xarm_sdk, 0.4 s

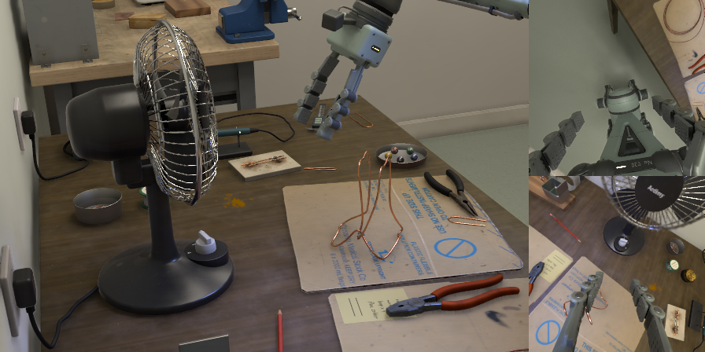R 253 -681 970, 24 -47 -85, -77 -63 13, 52. L 407 0 1100, 0 0 -100, 0 -100 0, 116. Camera 1388 -554 1382, -90 -17 -40, -16 99 -5
right.set_servo_cartesian([253.0, -680.5, 970.2, 171.4, -30.4, -46.4])
right.set_gripper_position(380)
left.set_servo_cartesian([407.5, 0.2, 1100.5, 179.9, 0.0, 0.1])
left.set_gripper_position(850)

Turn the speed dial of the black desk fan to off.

right.set_servo_cartesian([299.0, -731.2, 948.4, 174.2, -40.0, -62.4])
left.set_servo_cartesian([407.5, 0.2, 1100.3, 180.0, 0.0, 0.1])
